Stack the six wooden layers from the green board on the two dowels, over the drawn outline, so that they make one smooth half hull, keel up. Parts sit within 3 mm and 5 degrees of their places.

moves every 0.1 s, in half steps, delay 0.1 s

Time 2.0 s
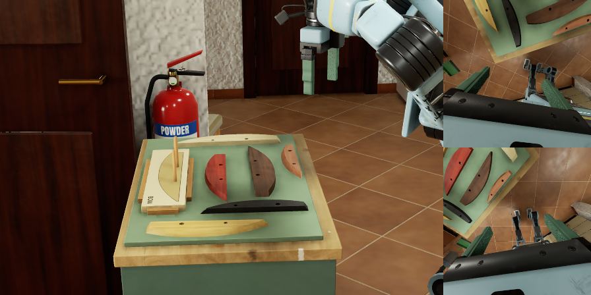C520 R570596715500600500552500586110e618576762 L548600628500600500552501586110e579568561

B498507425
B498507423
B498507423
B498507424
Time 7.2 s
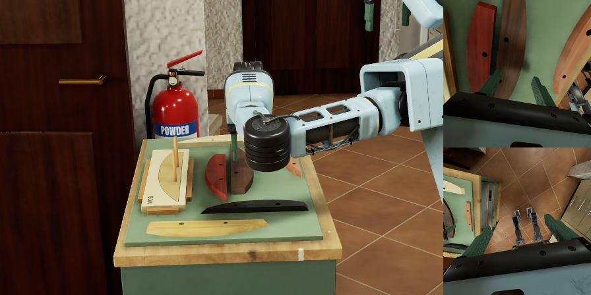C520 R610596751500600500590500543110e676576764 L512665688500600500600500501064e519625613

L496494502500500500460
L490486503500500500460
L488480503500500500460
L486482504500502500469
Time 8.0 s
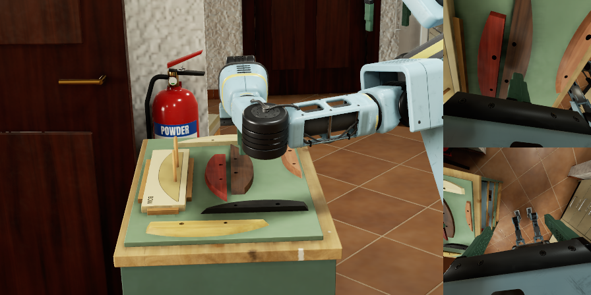C520 R610596751500600500590500543110e676576764 L507662690500600500600500500000e518619614

L490516503
hold
hold
hold
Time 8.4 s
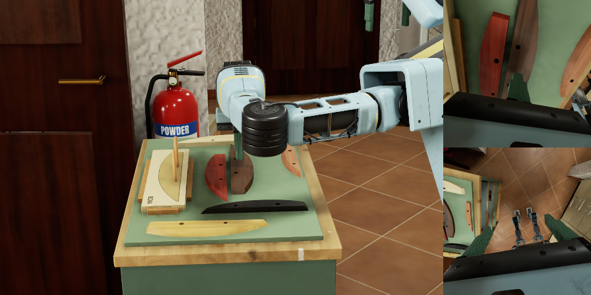C520 R610596751500600500590500543110e676576764 L505664690500600500600500500000e518618614

hold
L500502500
hold
L500500500501502498500
hold
L500500500500500500500
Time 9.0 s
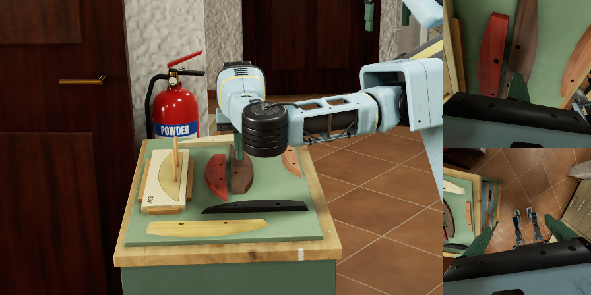C520 R610596751500600500590500543110e676576764 L505665690500600500600500500000e518619614

hold
hold
L500504500
L500510500
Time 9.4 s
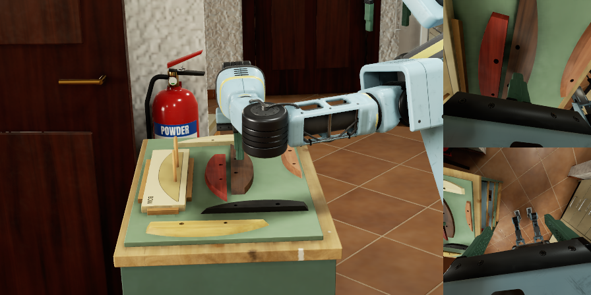C520 R610596751500600500590500543110e676576764 L505665690500600500600500500000e518619614

L500520500
L500524500502500501500
L500520500
L500514500
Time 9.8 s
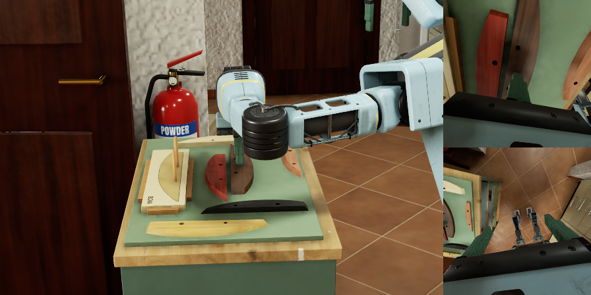C520 R610596751500600500590500543110e676576764 L505668690500600501600500500000e518621614

L500508500
hold
L501502498
L504502495
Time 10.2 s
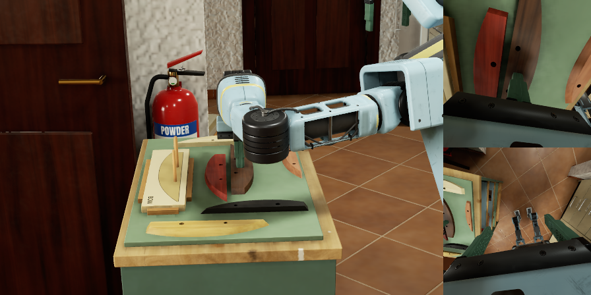C520 R610596751500600500590500543110e676576764 L505670690500600501600500500000e519622614

L507502488
L508502486
L509502489
L505502494
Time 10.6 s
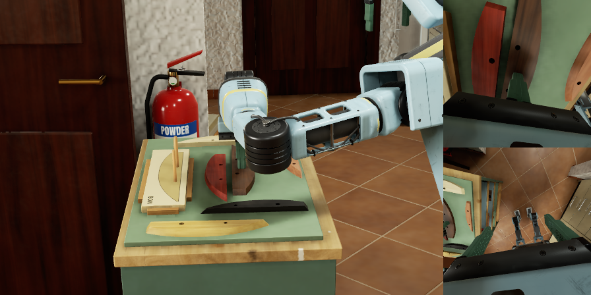C520 R610596751500600500590500543110e676576764 L507670688500600501600500500000e520628612

L504496495
L502490497498500499540
L500478500500500500540
L500470500500500500540
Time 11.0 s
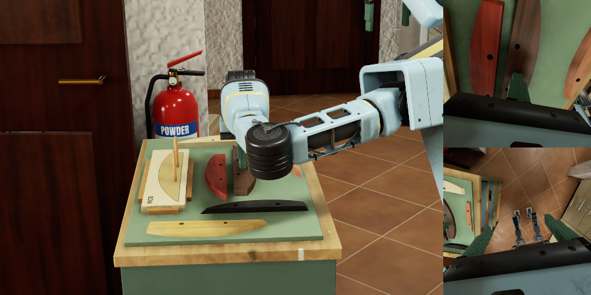C520 R610596751500600500590500543110e676576764 L507669687500600501600500500004e520629612

L503476500500500500540
L504488501500500500531
hold
L503500500
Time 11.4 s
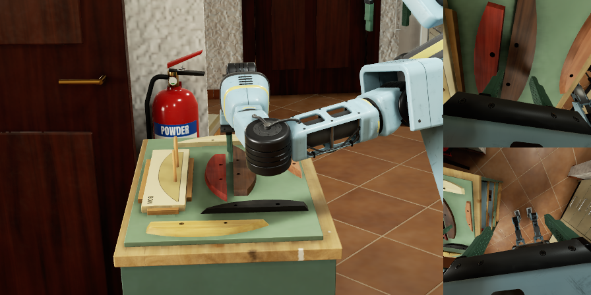C520 R610596751500600500590500543110e676576764 L508664687500600501600500500062e520627612

L503500500498500499500
hold
hold
hold
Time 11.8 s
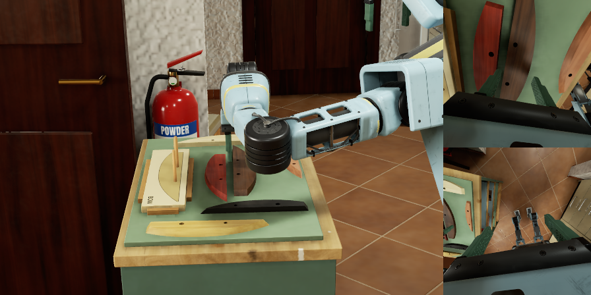C520 R610596751500600500590500543110e676576764 L508664687500600500600500500064e519627613

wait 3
L499506502
L498514503
L498526503497500500500
L499536502
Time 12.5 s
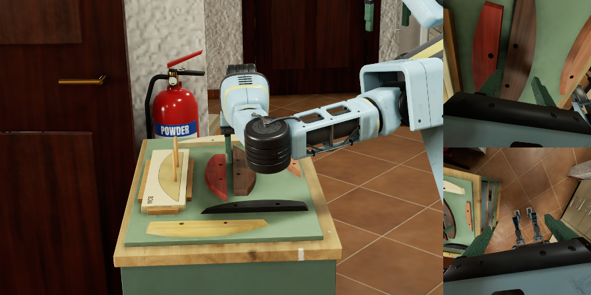C520 R610596751500600500590500543110e676576764 L508667687500600500600500500064e519626613

L500532500
L502524501
L502512501
L500504500500500500460
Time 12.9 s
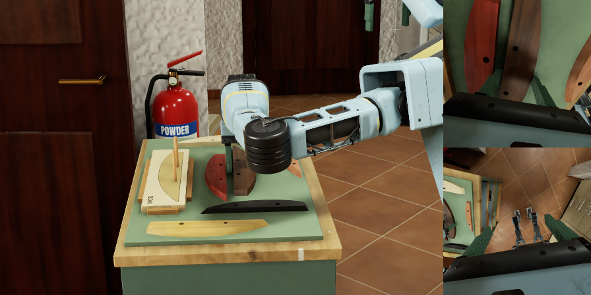C520 R610596751500600500590500543110e676576764 L508673688500600499600500500064e519627613

L500500500500500500460
L500500500500500500460
L500500500500500500490
L500498500500500500490
L500492500500500500490
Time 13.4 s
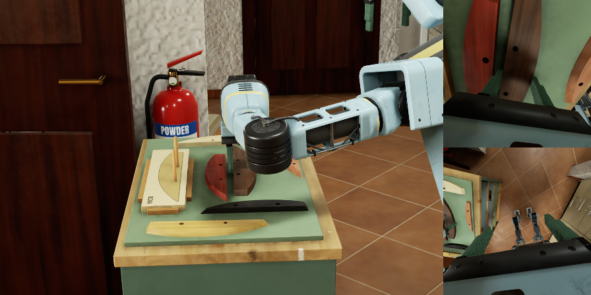C520 R610596751500600500590500543110e676576764 L508673688500600499600500500057e520627613

L500480500
L498456499500498500500
L496432499500492500500
L490418497500472500500
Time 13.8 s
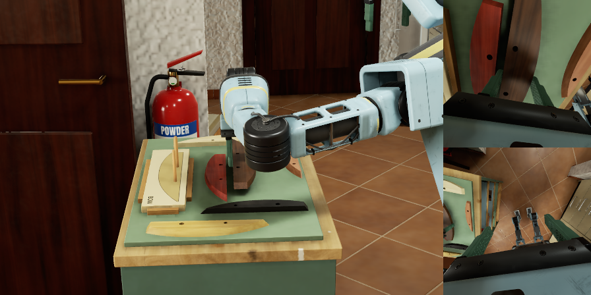C520 R610596751500600500590500543110e676576764 L508666688500600499600500501057e519626613

L484414495500450500500
L475416493500434500500
L471424492498424499500
L471448492498420499500
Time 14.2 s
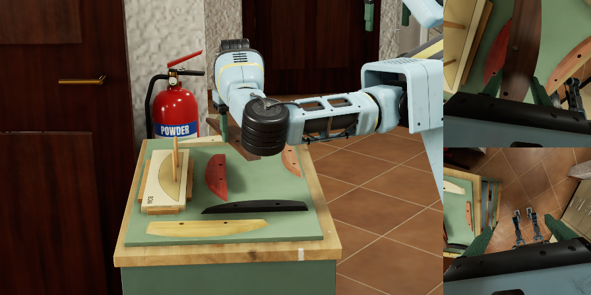C520 R610596751500600500590500543110e676576764 L503648686501600499592500540057e518617614

L472472493500420500500
L472490493500420500500
L469496494500418500500
L469500494500418500500
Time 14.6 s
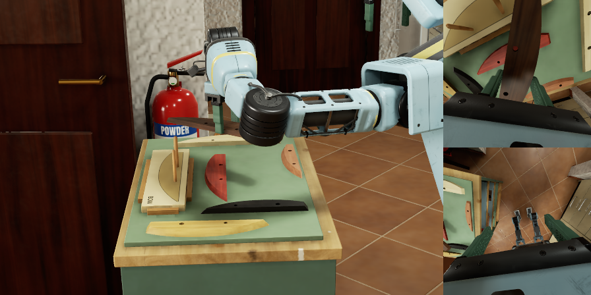C520 R610596751500600500590500543110e676576764 L497643685501600500552500585057e518612615

L471500492500420500500
L471500492500420500500
L471500492500418500500
L472498493499418502500
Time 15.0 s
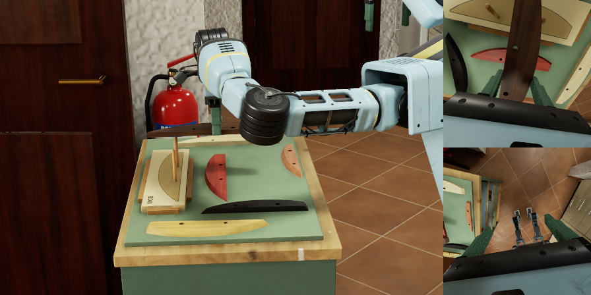C520 R610596751500600500590500543110e676576764 L491643684501600501494499600057e518611615

L472498493500420500500
L471500495500420500500
L469500494498420499500
L471498492498420499500
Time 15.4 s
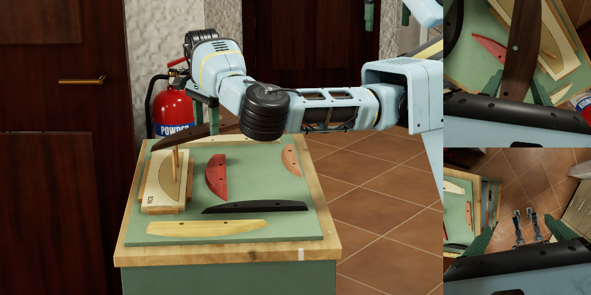C520 R610596751500600500590500543110e676576764 L484643682500600501437500578057e518609615

L472500493500418500500
L472502493500420500500e499496504
L472504493500424500500
L477508494500438500500
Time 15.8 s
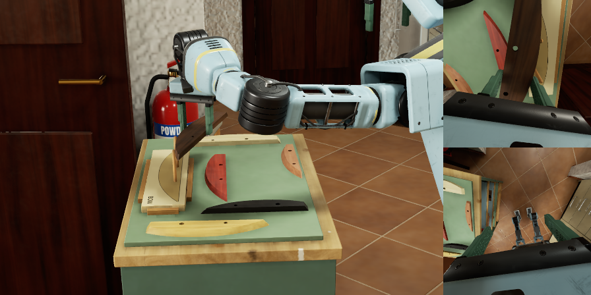C520 R610596751500600500590500543110e676576764 L478643681500600501404500529057e518606617

L485508496500456500500
L492506497500476500500
hold
L500500500500498500500
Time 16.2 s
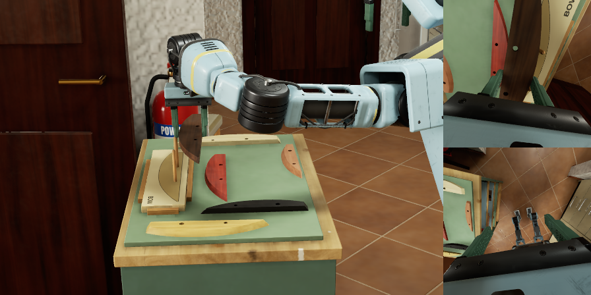C520 R610596751500600500590500543110e676576764 L475645680500600501400500501057e518606617

hold
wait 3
L492498501
L482500501
L460500499499498502500
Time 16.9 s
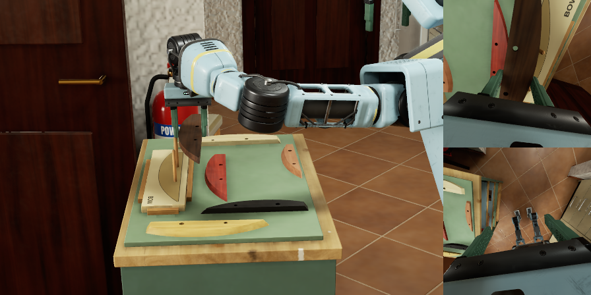C520 R610596751500600500590500543110e676576764 L475645680500600501400500501057e518605617

L443502498498498503500
L443502498
L456504498500498503500
L476506499
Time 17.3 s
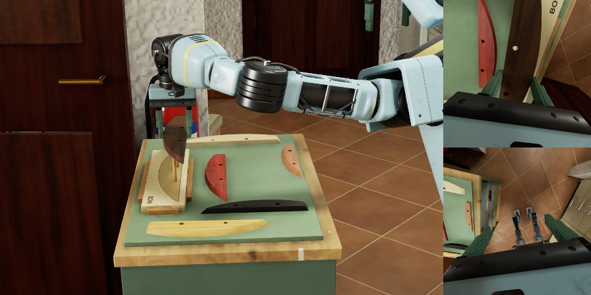C520 R610596751500600500590500543110e676576764 L464645680499600499400499500057e517597624

L490510500
L497514500
L500516500
L501522498
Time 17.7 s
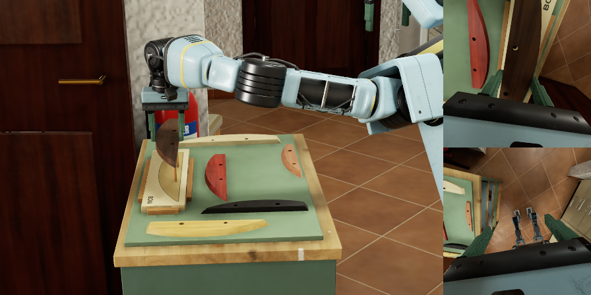C520 R610596751500600500590500543110e676576764 L461647680498600500400498499057e517597626

L500532500
L499550502
L500554500
L500558500
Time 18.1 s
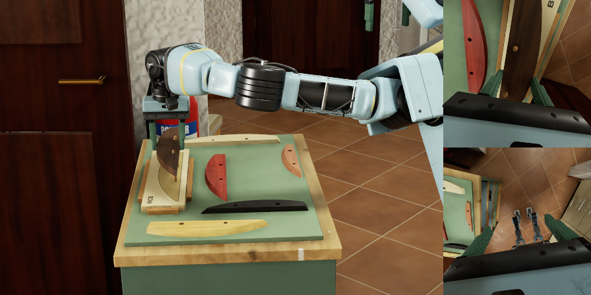C520 R610596751500600500590500543110e676576764 L461653680498600500400498499057e517599625

L500554500
L500544500
L500530500
L500516500
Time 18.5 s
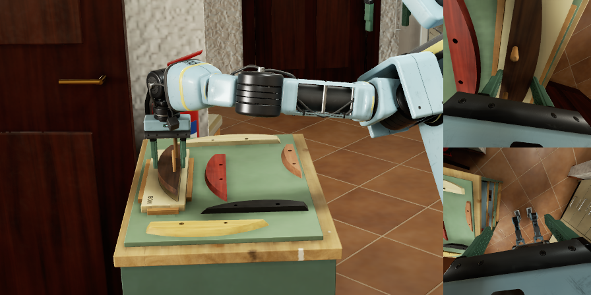C520 R610596751500600500590500543110e676576764 L461666680498600500400498499057e516603625

L500506500
hold
hold
L500500500498500499510
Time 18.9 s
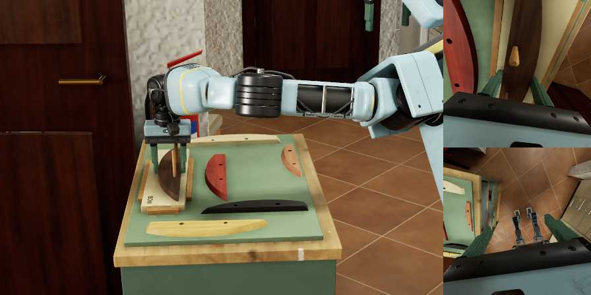C520 R610596751500600500590500543110e676576764 L461668680498600500400498499057e516603625

L500500500498500499507
hold
hold
L500498500
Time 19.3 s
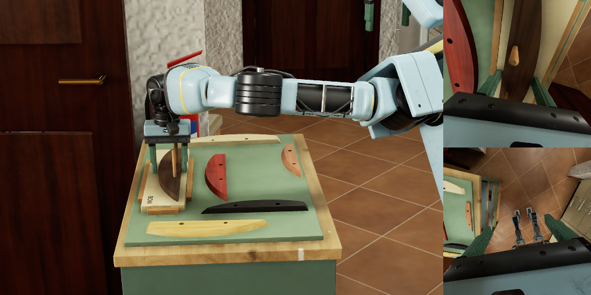C520 R610596751500600500590500543110e676576764 L461668680498600500400498499064e516603626

L500490500
L500478500
L500452500
L502426501
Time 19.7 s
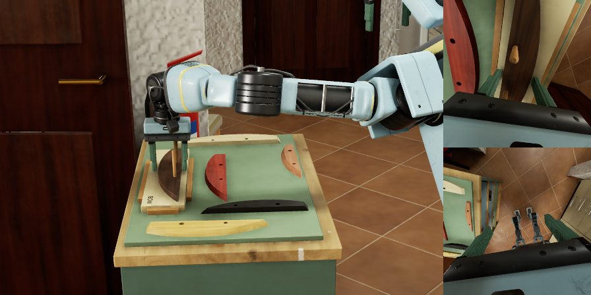C520 R610596751500600500590500543110e676576764 L461666680498600499400498499064e516602626

L507410513500508500500
L516408528499520502500
L534426557499540502500
L551448584500558500500
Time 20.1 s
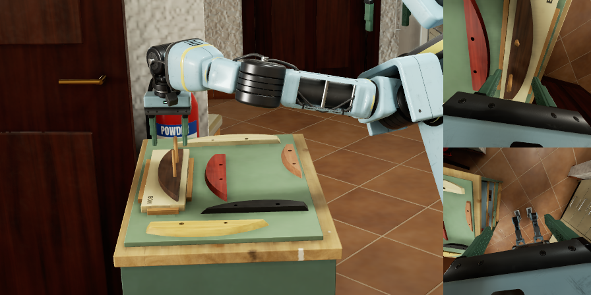C520 R610596750500600500590500543110e676576764 L462650682498600500400498503064e517596627

L560472601500568500500
L562490605502572501500
L562502605503572500500
L562508605503572500500
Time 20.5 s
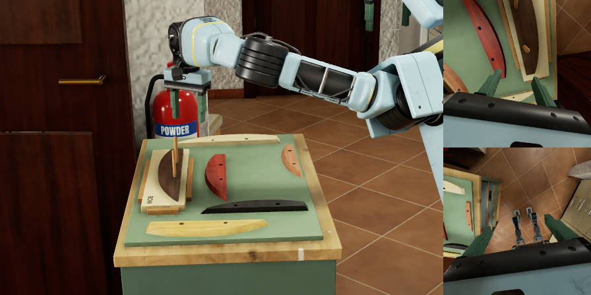C520 R610596751500600500590500543110e676576764 L475641703497600500414497552064e518587637

L562530605502572501500
L562556605502572501500
L561576604503570500500
L559586603503570500500
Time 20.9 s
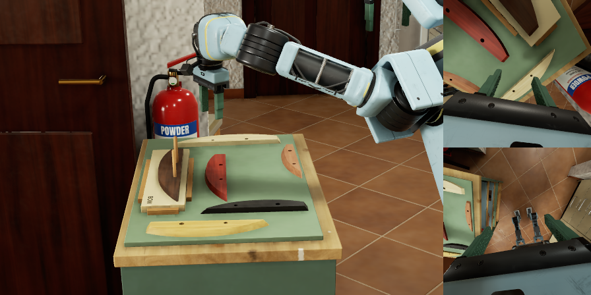C520 R610596751500600500590500543110e676576764 L489647725498600502454497589064e519585653

L550576585501558498500
L536558564503542500500
L518532535502524501500
L506512512
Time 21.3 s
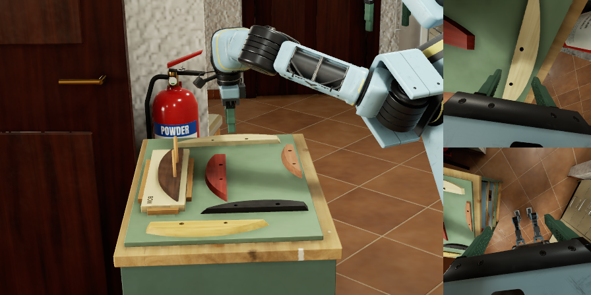C520 R610596751500600500590500543110e676576764 L501663744500600503496497600064e521590670

hold
hold
hold
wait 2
L498504499
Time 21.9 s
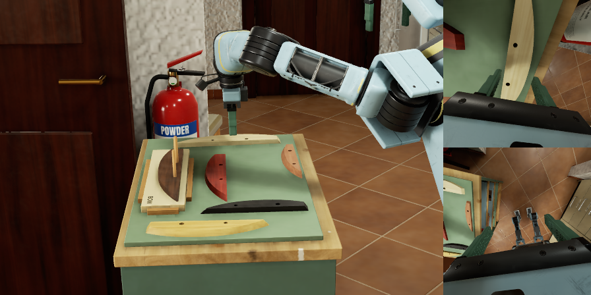C520 R610596751500600500590500543110e676576764 L502665746500600503500497600064e521591671

L496512499500498500500
L494526501
L494536501502498501500
L497532500
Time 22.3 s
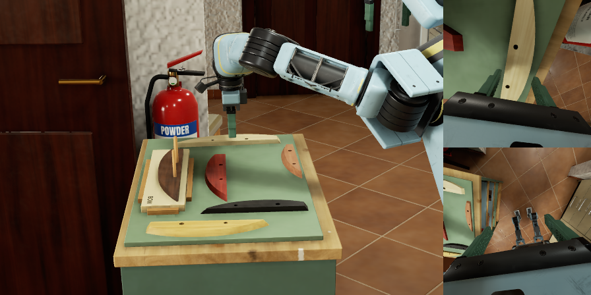C520 R610596751500600500590500543110e676576764 L501667746500600503499497600064e521592672

L500520500
L500510500
L500506500500500500460
L500502500500500500460
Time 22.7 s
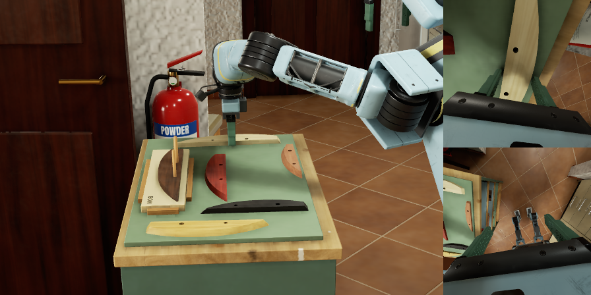C520 R610596751500600500590500543110e676576764 L500672746499600504498496600064e521594672

L500500500500500500460
L500500500500500500490
L500498500500500500490
L500490500500500500490
L501478498500498500500
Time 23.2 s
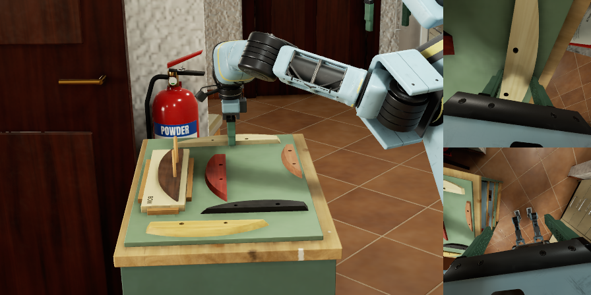C520 R610596751500600500590500543110e676576764 L500673746499600504498496600056e521594672

L499452494500496500500
L494426485500490500500
L483412456498472499500
L474410423498450499500e492470423
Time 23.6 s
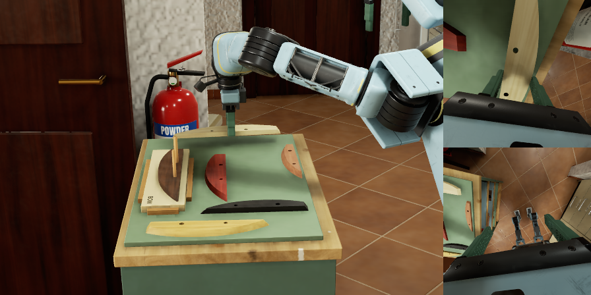C520 R610596751500600500590500543110e676576764 L500663744499600504494496600056e521590669

L464416400498434499500
L461428391500428500500
L459454387498424499500
L459478387498422499500
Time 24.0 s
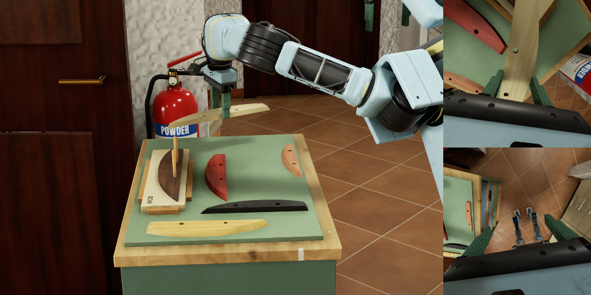C520 R610596751500600500590500544110e676576764 L492645725498600504452496587056e519584650

L458494385498422499500
L457500387498424499500
L457504387498424499500
L459506391498426499500
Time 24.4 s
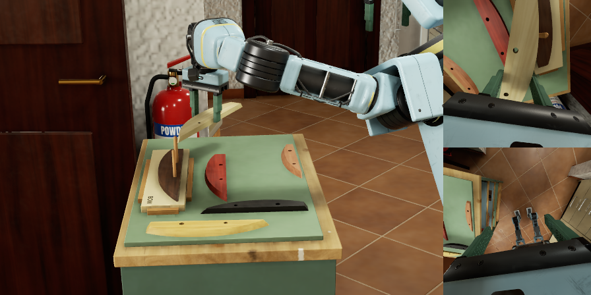C520 R610596751500600500590500543110e676576764 L484642703497600502415496553056e518590630

L467510410497440500500
L476512433497456500500
L486508463499474502500
L496504486
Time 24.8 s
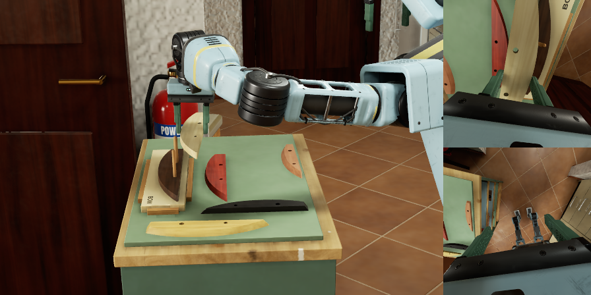C520 R610596750500600500590500543110e676576764 L476643683497600501400497507056e518604617

L500500497
hold
hold
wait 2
L493498499
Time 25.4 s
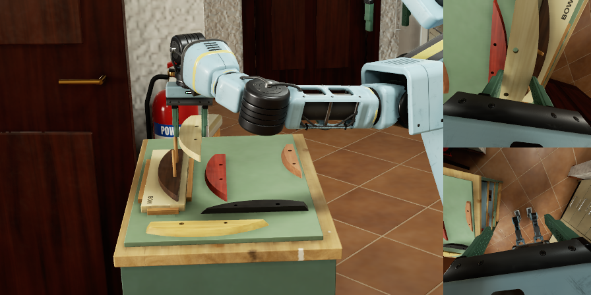C520 R610596751500600500590500543110e676576764 L475644679496600500400496499056e518607616

L483500499
L464500500
L448502498499500502500e497464526
L446502498499500504500
